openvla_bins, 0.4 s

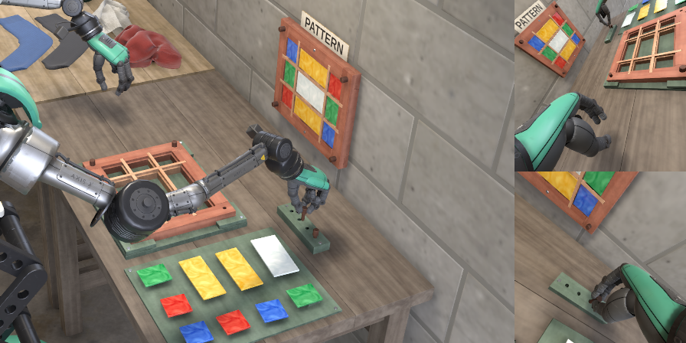R 101 77 1823, -6 82 57, 86 -24 44, 2, tips 15 37 124, 24 52 125, 6 57 126, -10 41 60, -21 40 54. L -365 -212 2107, -7 82 57, -95 -22 20, 26, tips 15 -26 125, 24 -67 126, 7 -67 125, -10 -40 66, -22 -39 59. Base. Camera 1159, 7 -82 -57

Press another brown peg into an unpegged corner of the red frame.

66 110 130 130 90 102 0 128 128 128 128 128 128 128 128 128 128 128 127 128 128 127 128 128 128 128 128 128 70 128 128 128 128 128 128 128 128 128 128 128 128 128 128 128 128 128 128
